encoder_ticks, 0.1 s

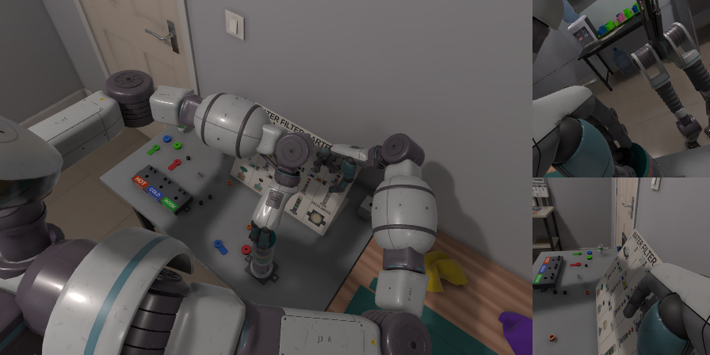R joints 47 62 -16 92 106 -84 -23, 615 -420 244, -33 33 -88, 71 71 0, 39, tips 22 17 145, 22 98 146, 9 54 93. L joints 103 -8 -90 89 123 -87 -87, 375 -305 256, -4 -1 -100, 100 -6 -4, 24, tips 23 -36 153, 34 -80 155, 9 -82 155. Torso joints 501. Base. Camera -24 -402 1063, 57 15 -81, 31 -95 4
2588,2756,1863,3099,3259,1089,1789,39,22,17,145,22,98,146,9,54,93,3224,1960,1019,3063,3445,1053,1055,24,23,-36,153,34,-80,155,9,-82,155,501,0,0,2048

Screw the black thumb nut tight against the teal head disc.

2586,2757,1864,3099,3260,1091,1789,39,22,17,145,22,99,146,9,55,92,3242,1878,1000,2999,3440,885,823,9,22,-50,149,33,-73,153,9,-75,152,501,0,0,2048
